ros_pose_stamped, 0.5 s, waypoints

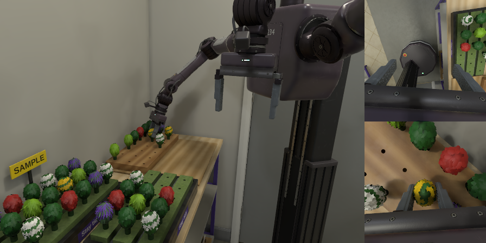R 414 -573 86, 37 10 -92, 25 -97 0, 38. L 332 258 417, 0 0 -100, 72 -70 0, 110. Base. Camera 616 760 546, -26 -93 -28, -96 26 2
right_pose: {position: {x: 0.4135, y: -0.5734, z: 0.0861}, orientation: {x: -0.973, y: -0.123, z: -0.195, w: 0.025}}
right_gripper: {position: 0.0382}
left_pose: {position: {x: 0.3322, y: 0.2575, z: 0.4169}, orientation: {x: -0.921, y: -0.390, z: 0.000, w: 0.001}}
left_gripper: {position: 0.1100}
base: {forward: 0.0000, left: 0.0000, turn_left: 0.000}

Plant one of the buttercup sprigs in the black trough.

right_pose: {position: {x: 0.4178, y: -0.5450, z: 0.1668}, orientation: {x: -0.973, y: -0.123, z: -0.195, w: 0.025}}
right_gripper: {position: 0.0312}
left_pose: {position: {x: 0.3320, y: 0.2576, z: 0.4170}, orientation: {x: -0.921, y: -0.390, z: 0.000, w: 0.001}}
base: {forward: -0.0001, left: -0.0001, turn_left: 0.000}
